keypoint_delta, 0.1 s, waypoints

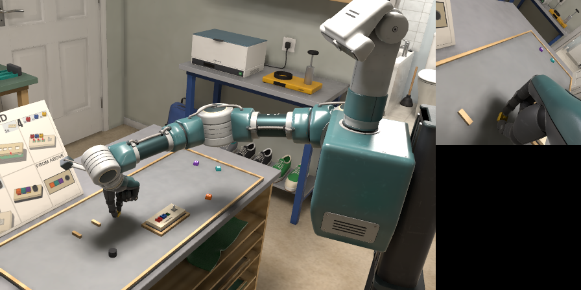R -211 705 1015, 1 100 1, 26 -2 97, 4, tips 15 32 124, 16 56 126, 6 44 65, -10 42 58, -22 41 53. Base. Camera 762, 4 43 90, 100 -8 0

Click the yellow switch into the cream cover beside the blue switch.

R538489511506499504491499496t501507499i501493498m500500500r500500500l500500500 B500500500
